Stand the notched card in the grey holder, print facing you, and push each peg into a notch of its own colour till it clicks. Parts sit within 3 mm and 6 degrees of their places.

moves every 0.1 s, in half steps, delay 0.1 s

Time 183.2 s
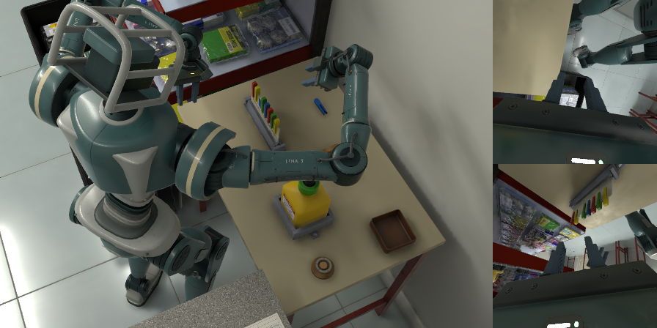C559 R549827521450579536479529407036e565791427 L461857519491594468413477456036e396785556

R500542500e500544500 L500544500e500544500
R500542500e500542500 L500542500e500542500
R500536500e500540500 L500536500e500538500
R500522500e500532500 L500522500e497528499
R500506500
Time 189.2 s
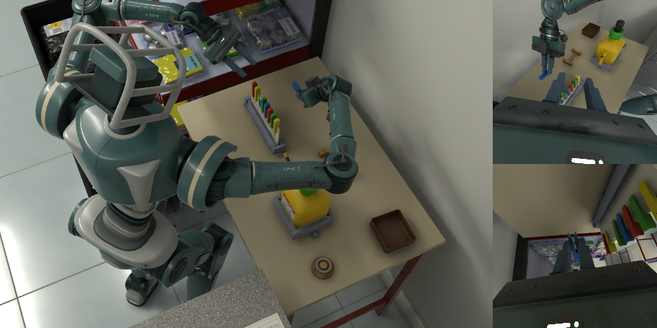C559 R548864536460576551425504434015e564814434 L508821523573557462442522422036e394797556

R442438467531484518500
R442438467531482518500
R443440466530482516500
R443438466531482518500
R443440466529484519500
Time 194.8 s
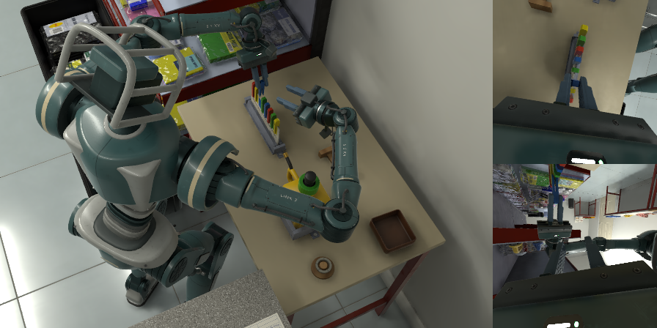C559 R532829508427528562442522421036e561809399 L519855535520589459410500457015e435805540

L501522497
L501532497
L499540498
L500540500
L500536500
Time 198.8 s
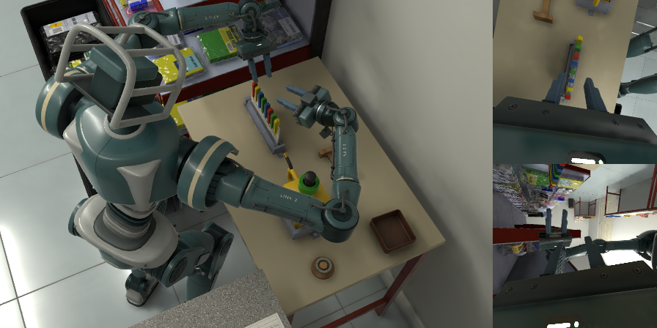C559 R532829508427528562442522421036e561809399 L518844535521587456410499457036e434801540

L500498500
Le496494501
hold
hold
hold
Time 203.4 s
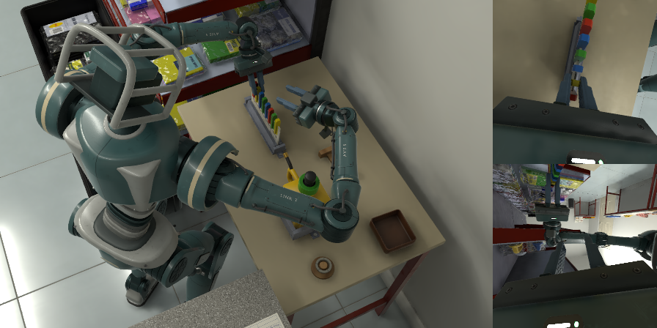C559 R532829508427528562442522421036e561809399 L516869540520589458410500456015e434813540

hold
hold
L500502500501500502510
hold
hold
hold
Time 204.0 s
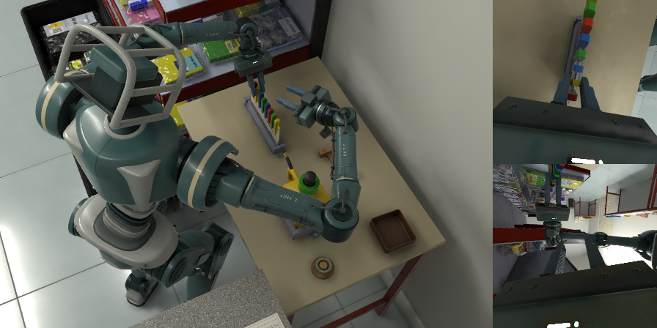C559 R532829508427528562442522421036e561809399 L516870540520589459410500456024e434812540

L500498500500500500511
L500486500
L501472502
L501454502
L500438500
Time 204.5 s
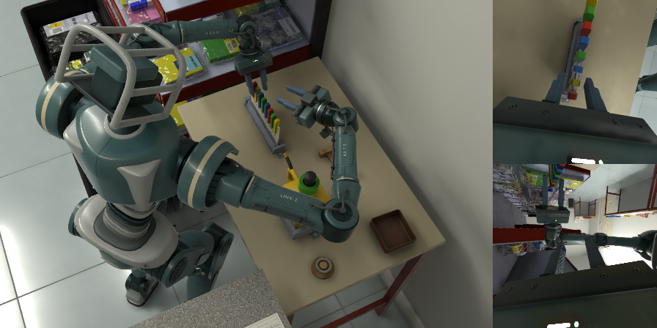C559 R532829508427528562442522421036e561809399 L516867540520589459410500456036e434811540

L500420500
L500414500
L500428500
L500452500
L500476500
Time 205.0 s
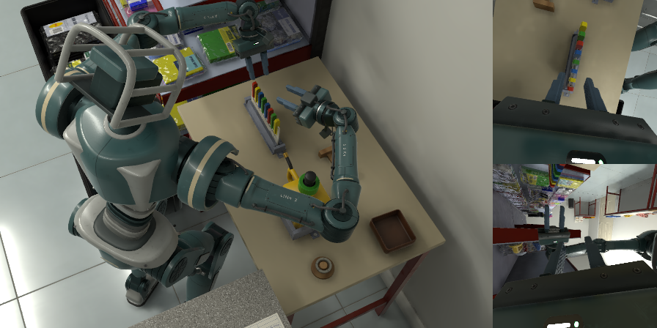C559 R532829508427528562442522421036e561809399 L516847540520589459410500456036e434801541

hold
hold
hold
L486500493
L468500485
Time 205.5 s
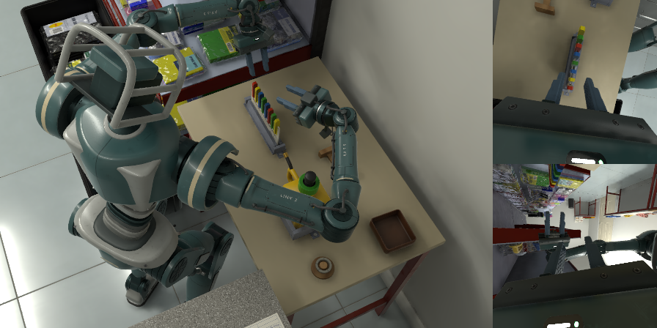C559 R532829508427528562442522421036e561809399 L516844540520589459410500457036e434799541

L440500475e422488545
L419500463
L408500456
L407500454
L408500456497500499500
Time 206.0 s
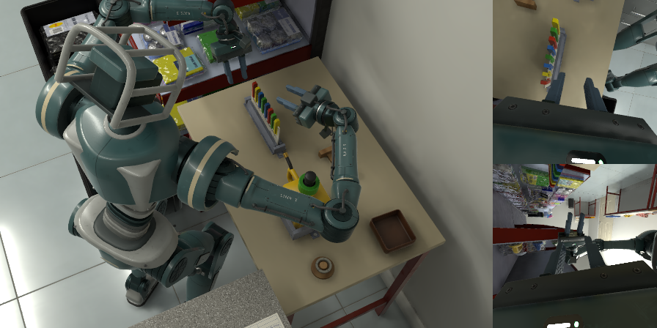C559 R532829508427528562442522421036e561809399 L497844531520589460410500456036e414797551

L412500458
L433498468
L457498479
L479500490
hold
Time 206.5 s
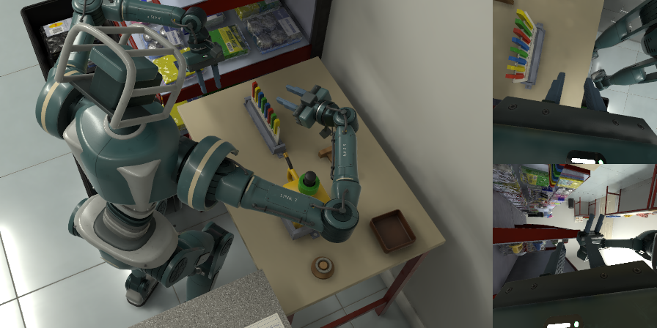C559 R532829508427528562442522421036e561809399 L479844523520589459410500456036e394797556

hold
hold
hold
hold
hold
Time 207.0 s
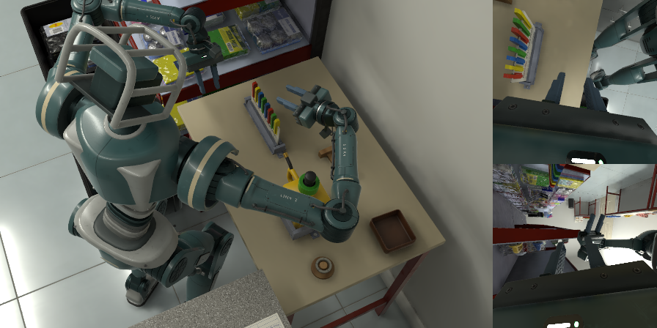C559 R532829508427528562442522421036e561809399 L479844523520589459410500456036e394797556

hold
hold
hold
hold
hold
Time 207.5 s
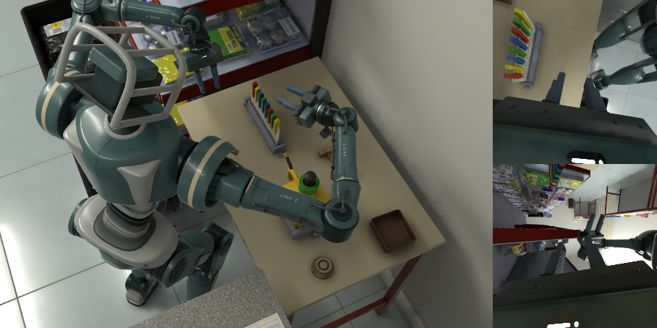C559 R532829508427528562442522421036e561809399 L479844523520589459410500456036e394797556

done
